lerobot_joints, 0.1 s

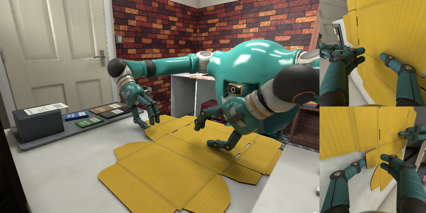R joints 104 57 -57 71 120 -73 -60, 634 -79 32, -3 70 -71, -2 71 70, 34, tips 0 -26 145, 12 26 146, -12 26 146. L joints 96 70 -55 93 121 -61 -52, 575 95 34, 3 -74 -68, -2 68 -74, 34, tips 0 25 145, 12 -26 146, -12 -26 146. Torso joints 299. Base. Camera 967 331 252, -65 -70 -30, -73 68 -2
{"right_j1.pos": 104.0, "right_j2.pos": 57.2, "right_j3.pos": -57.1, "right_j4.pos": 70.9, "right_j5.pos": 119.6, "right_j6.pos": -72.6, "right_j7.pos": -59.9, "right_grip.pos": 27, "right_thumb_x.pos": 0.0, "right_thumb_y.pos": -25.9, "right_thumb_z.pos": 145.5, "right_index_x.pos": 11.5, "right_index_y.pos": 25.6, "right_index_z.pos": 146.4, "right_middle_x.pos": -11.5, "right_middle_y.pos": 25.6, "right_middle_z.pos": 146.4, "left_j1.pos": 96.1, "left_j2.pos": 69.9, "left_j3.pos": -54.7, "left_j4.pos": 93.1, "left_j5.pos": 121.0, "left_j6.pos": -61.3, "left_j7.pos": -51.6, "left_grip.pos": 27, "left_thumb_x.pos": 0.0, "left_thumb_y.pos": 25.0, "left_thumb_z.pos": 144.8, "left_index_x.pos": 11.5, "left_index_y.pos": -25.6, "left_index_z.pos": 146.4, "left_middle_x.pos": -11.5, "left_middle_y.pos": -25.6, "left_middle_z.pos": 146.4, "t1.pos": 298.5, "forward.pos": 0.0, "left.pos": 0.0, "turn_left.pos": 0.0}

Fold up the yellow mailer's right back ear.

{"right_j1.pos": 105.3, "right_j2.pos": 56.3, "right_j3.pos": -56.9, "right_j4.pos": 70.3, "right_j5.pos": 119.4, "right_j6.pos": -73.1, "right_j7.pos": -58.9, "right_grip.pos": 28, "right_thumb_x.pos": 0.0, "right_thumb_y.pos": -25.7, "right_thumb_z.pos": 145.6, "right_index_x.pos": 11.5, "right_index_y.pos": 25.1, "right_index_z.pos": 146.5, "right_middle_x.pos": -11.5, "right_middle_y.pos": 25.1, "right_middle_z.pos": 146.5, "left_j1.pos": 95.3, "left_j2.pos": 69.4, "left_j3.pos": -55.0, "left_j4.pos": 92.7, "left_j5.pos": 120.9, "left_j6.pos": -60.9, "left_j7.pos": -52.2, "left_grip.pos": 41, "left_thumb_x.pos": 0.0, "left_thumb_y.pos": 43.4, "left_thumb_z.pos": 147.8, "left_index_x.pos": 11.5, "left_index_y.pos": -25.2, "left_index_z.pos": 147.1, "left_middle_x.pos": -11.5, "left_middle_y.pos": -25.2, "left_middle_z.pos": 147.1, "t1.pos": 298.2, "forward.pos": 0.0, "left.pos": 0.1, "turn_left.pos": 0.0}
